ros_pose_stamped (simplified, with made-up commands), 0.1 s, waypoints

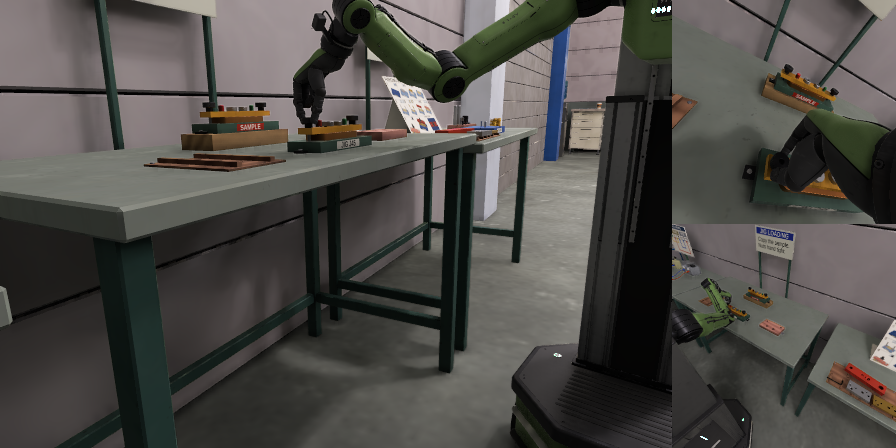R 512 -571 931, 9 -1 -100, -14 -99 0, 12, tips 17 28 124, 15 64 125, 7 45 63, -10 43 56. Base. Camera 1233 95 944, -75 -62 -24, -63 77 -2
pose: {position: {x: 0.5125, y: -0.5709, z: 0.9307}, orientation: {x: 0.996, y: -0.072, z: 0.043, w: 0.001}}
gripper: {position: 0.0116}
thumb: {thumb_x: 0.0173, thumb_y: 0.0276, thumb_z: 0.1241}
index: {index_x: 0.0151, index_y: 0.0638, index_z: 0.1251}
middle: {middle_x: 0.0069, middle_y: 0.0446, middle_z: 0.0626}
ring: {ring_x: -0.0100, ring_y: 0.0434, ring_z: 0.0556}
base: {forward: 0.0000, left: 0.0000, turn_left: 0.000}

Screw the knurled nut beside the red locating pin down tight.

pose: {position: {x: 0.5112, y: -0.5705, z: 0.9313}, orientation: {x: 0.980, y: -0.159, z: 0.121, w: 0.019}}
gripper: {position: 0.0000}
thumb: {thumb_x: 0.0229, thumb_y: 0.0716, thumb_z: 0.1019}
index: {index_x: 0.0241, index_y: 0.0225, index_z: 0.1012}
middle: {middle_x: 0.0069, middle_y: 0.0447, middle_z: 0.0626}
base: {forward: 0.0001, left: 0.0000, turn_left: 0.000}
